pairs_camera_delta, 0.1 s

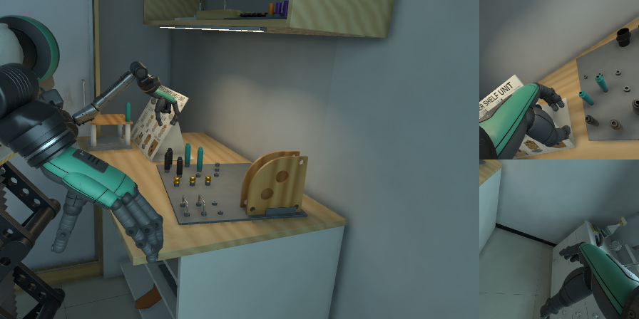R -173 111 513, -8 95 29, 99 4 14, 96, tips 15 -12 123, 21 106 124, 4 106 125, -13 107 122, -28 104 102. L -278 -143 1507, -7 94 33, -78 16 -61, 36, tips 15 -21 124, 24 -72 125, 6 -73 126, -10 -40 66, -21 -39 60. Base. Camera 1303, 8 -95 -29

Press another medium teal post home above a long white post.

R: position x=+0 y=+0 z=+0 | L: position x=+46 y=+27 z=-18 rotation rx=-0.6 ry=+4.4 rz=+0.9 grip=-1 thumb thumb_x=+0 thumb_y=+0 thumb_z=+0 index index_x=+0 index_y=+1 index_z=+0 middle middle_x=+0 middle_y=+0 middle_z=+0 ring ring_x=+0 ring_y=+0 ring_z=+0 little little_x=+0 little_y=+0 little_z=-1
